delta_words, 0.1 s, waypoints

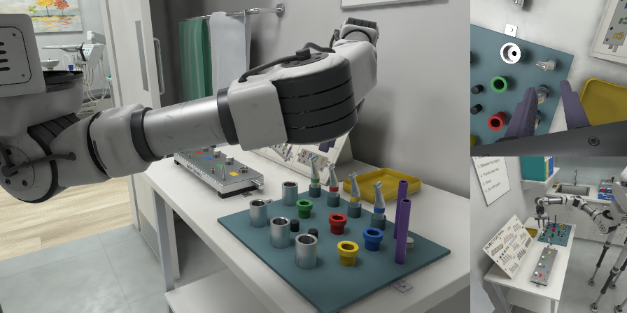R 189 240 773, -20 97 11, 51 0 86, 29. Base. Camera 370, -1 32 95, 100 5 0

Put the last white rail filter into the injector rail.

R right 9 near 8 tipnear 1 ccw 2 tipright 3 B500500500
